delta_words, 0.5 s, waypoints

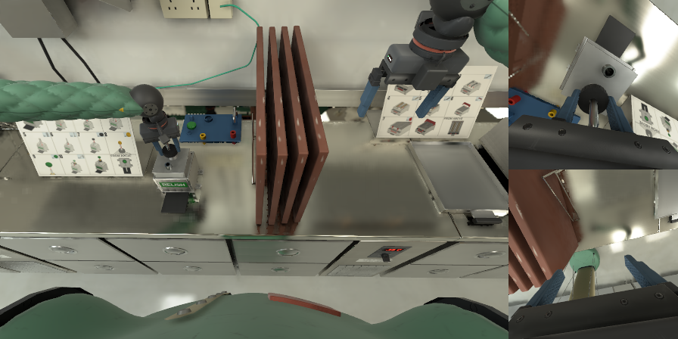R 280 308 365, 0 100 0, 100 0 -2, 110. L -298 616 521, 0 100 0, -96 0 -28, 48. Base. Camera 1654, 0 82 58, 100 0 0

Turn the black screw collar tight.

R down 1 near 1 tipaway 0 L right 0 cw 22 close 6 B500499500
